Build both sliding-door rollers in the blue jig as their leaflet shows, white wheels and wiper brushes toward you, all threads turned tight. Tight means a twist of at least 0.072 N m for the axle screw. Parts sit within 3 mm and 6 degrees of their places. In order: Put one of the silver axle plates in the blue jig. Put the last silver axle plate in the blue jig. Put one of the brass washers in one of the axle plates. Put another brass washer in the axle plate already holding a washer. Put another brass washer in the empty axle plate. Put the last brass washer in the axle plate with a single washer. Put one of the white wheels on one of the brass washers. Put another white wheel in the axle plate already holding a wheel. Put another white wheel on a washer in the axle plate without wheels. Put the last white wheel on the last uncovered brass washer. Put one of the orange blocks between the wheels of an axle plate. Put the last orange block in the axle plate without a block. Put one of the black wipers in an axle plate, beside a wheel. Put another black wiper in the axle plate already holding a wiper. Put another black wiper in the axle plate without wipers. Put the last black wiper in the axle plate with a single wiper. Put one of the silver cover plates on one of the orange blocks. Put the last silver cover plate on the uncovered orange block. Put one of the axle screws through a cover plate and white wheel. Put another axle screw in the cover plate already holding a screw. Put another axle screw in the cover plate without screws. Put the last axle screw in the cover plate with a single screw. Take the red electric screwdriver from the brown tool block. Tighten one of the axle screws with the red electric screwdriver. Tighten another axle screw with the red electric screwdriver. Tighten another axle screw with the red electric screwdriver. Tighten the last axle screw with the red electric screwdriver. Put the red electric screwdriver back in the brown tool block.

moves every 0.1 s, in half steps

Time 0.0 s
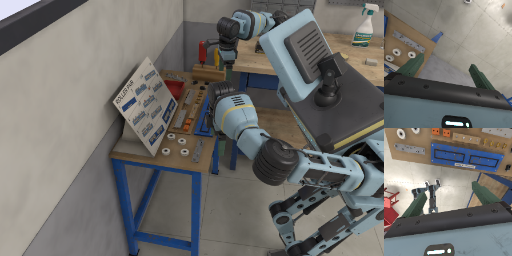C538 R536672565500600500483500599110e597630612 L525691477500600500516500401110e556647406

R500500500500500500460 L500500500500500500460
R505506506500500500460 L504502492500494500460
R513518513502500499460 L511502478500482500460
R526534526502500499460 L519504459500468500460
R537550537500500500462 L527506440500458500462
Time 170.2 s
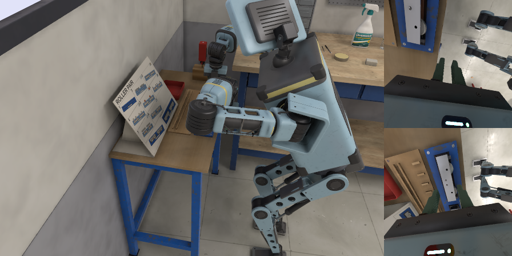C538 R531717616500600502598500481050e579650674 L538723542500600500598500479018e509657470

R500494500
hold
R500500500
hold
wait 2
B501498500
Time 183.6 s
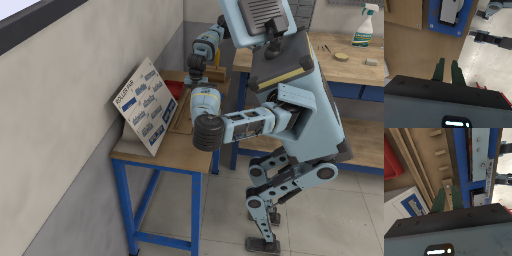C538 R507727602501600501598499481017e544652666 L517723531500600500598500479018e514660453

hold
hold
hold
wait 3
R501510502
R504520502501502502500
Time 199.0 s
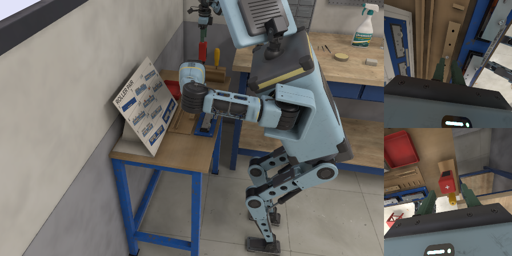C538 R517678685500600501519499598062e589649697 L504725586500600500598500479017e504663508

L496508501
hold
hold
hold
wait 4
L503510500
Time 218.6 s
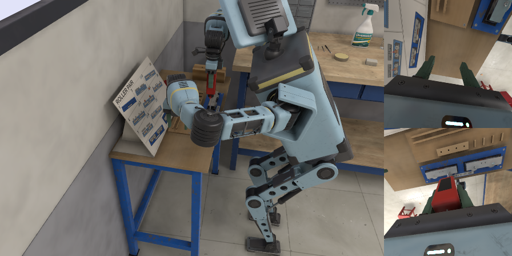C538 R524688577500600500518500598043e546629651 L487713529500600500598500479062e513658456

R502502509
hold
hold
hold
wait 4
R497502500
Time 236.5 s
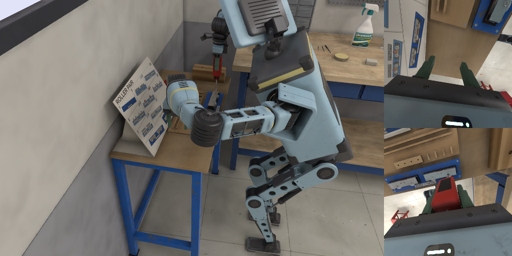C538 R533691625499600501521499598043e574646690 L487713529500600500598500479062e513658456

R500512500
R500512500
hold
hold
hold
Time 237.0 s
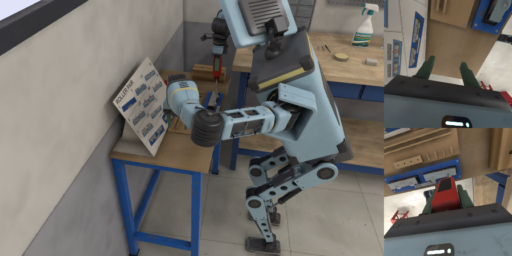C538 R533691625499600501521499598043e573647690 L487713529500600500598500479062e513658456

R500510500
hold
hold
hold
R500510500
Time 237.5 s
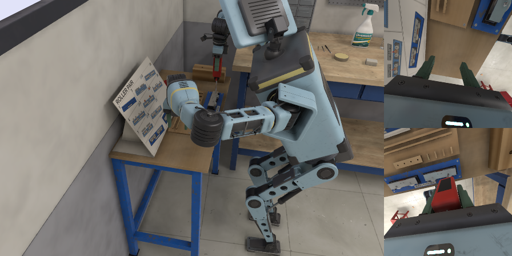C538 R533692625499600501521499598043e573647690 L487713529500600500598500479062e513658456

hold
hold
R500510500
hold
R500512500
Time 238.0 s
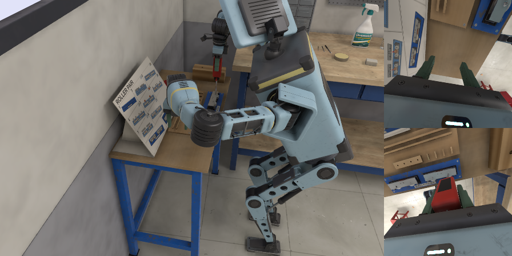C538 R533692625499600502521499598043e573647690 L487713529500600500598500479062e513658456

hold
R500510500
hold
hold
R501510502
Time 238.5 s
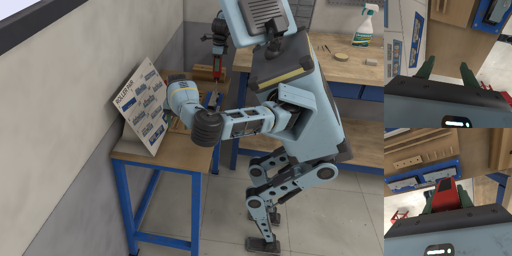C538 R533692625499600502521499598043e573647690 L487713529500600500598500479062e513658456

hold
R500510500
hold
R500510500
hold
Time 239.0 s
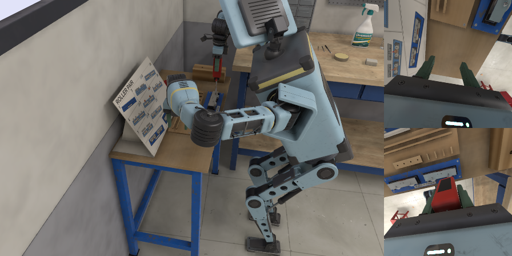C538 R533692625499600501520499598043e573647690 L487713529500600500598500479062e513658456

hold
R500512500
hold
hold
R500510503
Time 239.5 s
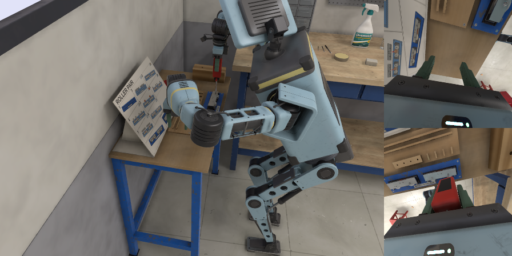C538 R533692625499600502519499598043e573647690 L487713529500600500598500479062e513658456

hold
hold
hold
R500510500
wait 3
R500508500500494500500
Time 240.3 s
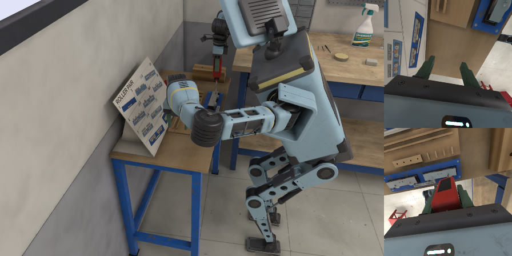C538 R533692625499600501518499598044e573647690 L487713529500600500598500479062e513658456

R500506500500484500500
R502504499500476500500
R502500499500474500500
R502498499500484500500
R500496500
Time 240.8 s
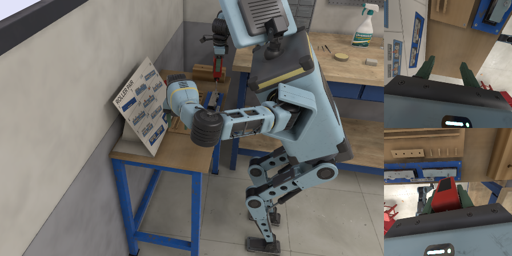C538 R534692625498600501500499600044e573648690 L487713529500600500598500479062e513658456

R500490500
R500488500
hold
R500496500
hold
hold
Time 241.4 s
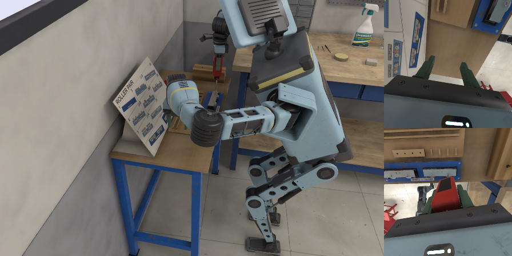C538 R534691625499600501500499600044e573647690 L487713529500600500598500479062e513658456

R501486504
R499476511
R492470532500502500500
R484472554500506500500e531502516
R477474580500510500500e543506522
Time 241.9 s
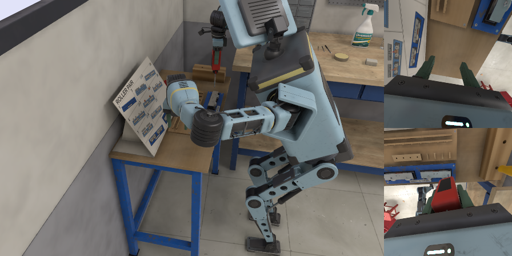C538 R531685633499600501503499600044e577647692 L487713529500600500598500479062e513658456

R474476595500510500500e543512522
R473478604500510500500e539518520
R472478607501510502500e532514515
R472480607501510502500e523510510
R471482605501510502500e519508508
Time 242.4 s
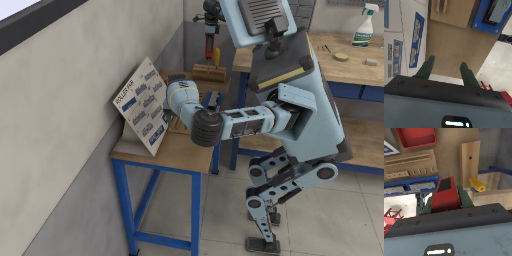C538 R523679661499600501513500599044e586651696 L487713529500600500598500479062e513658456

R472490602500508500500e511504504
R471494595502508499500
R477498580503510500500
R484502564501510502500
R489504544
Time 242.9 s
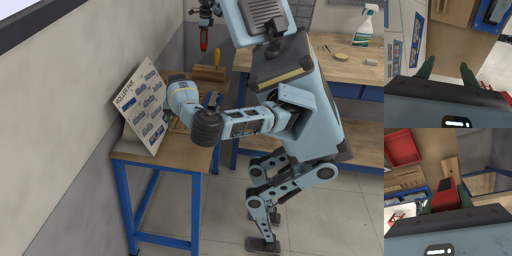C538 R517679682499600500521500598044e588652697 L487713529500600500598500479062e513658456

R491506527
R494508512
R497508505
hold
hold
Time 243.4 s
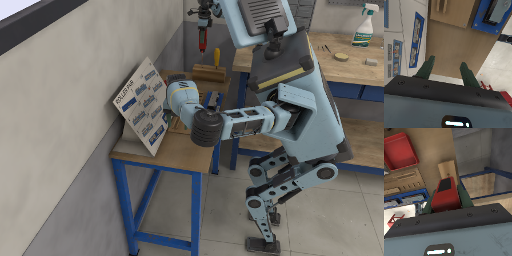C538 R516681685499600501521499598044e588653698 L487713529500600500598500479062e513658456

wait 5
R502500499
R504504499
R504508499
R503508500
R500508500
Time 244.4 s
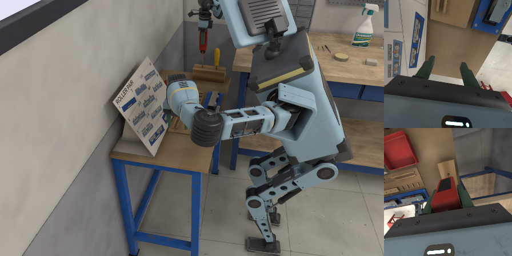C538 R517683685499600501521500598044e589654698 L487713530500600500598500479062e513658456

R500508500
R502508499
R502508499
R500506500
hold
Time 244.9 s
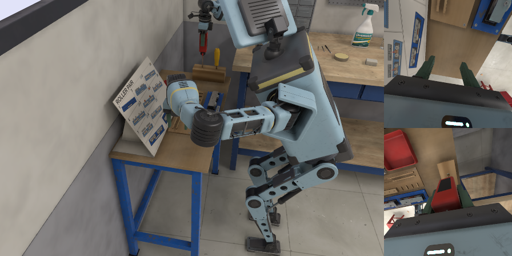C538 R517685685499600501521499598044e589655698 L487713530500600500598500479062e513658456

hold
hold
R500512500
R500528500
R500540500
R502542499
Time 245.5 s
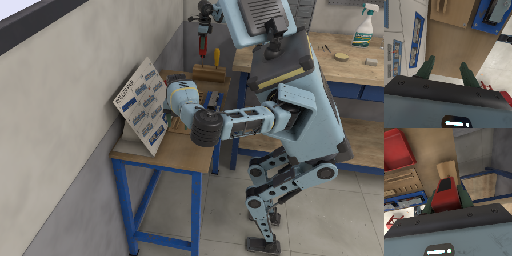C538 R517691685499600501521499598044e590657699 L487713530500600500598500479062e513658456

R502538499
R500532500
R500522500
R500512500
hold
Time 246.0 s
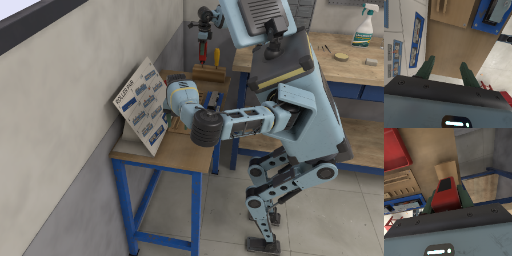C538 R517699685499600501521499598044e592660700 L487713529500600500598500479062e513658456

R502502499500500500519
hold
R500500500
hold
hold
hold
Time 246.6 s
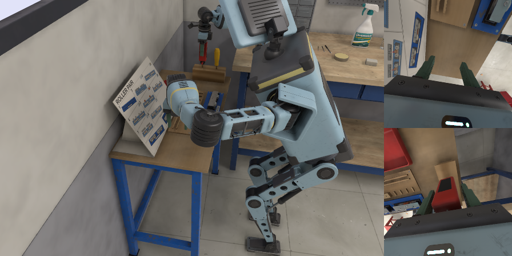C538 R517699685499600501521499598063e592660700 L487713529500600500598500479062e513658456

R500486500e499490498
R500468500e495482497
R499448498
R500436500
R502432499
